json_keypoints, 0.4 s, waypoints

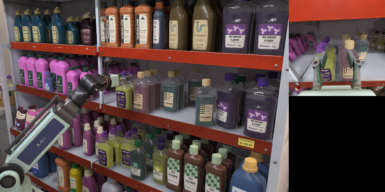R 568 -190 1293, 100 1 0, 1 -100 0, 57. Base. Camera -413 -1030 1530, 78 57 -25, 59 -81 0
{"arm": {"points": [448.1, -190.7, 1293.6, 567.9, -151.4, 1293.1, 568.3, -228.8, 1293.2]}, "base": [0.0, 0.0, 0.000]}

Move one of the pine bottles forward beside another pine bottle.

{"arm": {"points": [503.4, -346.1, 1296.0, 620.4, -299.0, 1295.5, 625.9, -376.2, 1295.6]}, "base": [0.0, 0.1, 0.000]}
